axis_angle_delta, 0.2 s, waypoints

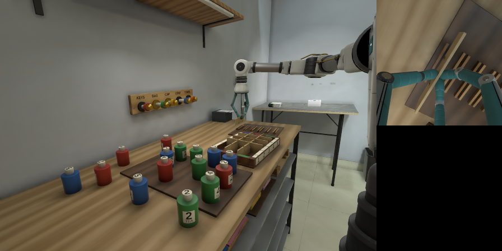R 598 -424 78, 0 0 -100, -99 -11 0, 0, tips 0 -8 198, 4 3 199, -3 3 199. Base. Camera 104 604 303, 65 -72 -23, -75 -66 -5

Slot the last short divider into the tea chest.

position: -0.5 1.4 1.6; rotation: 0.12 0.12 0.99 0.5; gripper: 2.8; thumb: 0.0 2.1 -0.8; index: -2.5 -1.5 -1.4; middle: 2.5 -1.5 -1.4
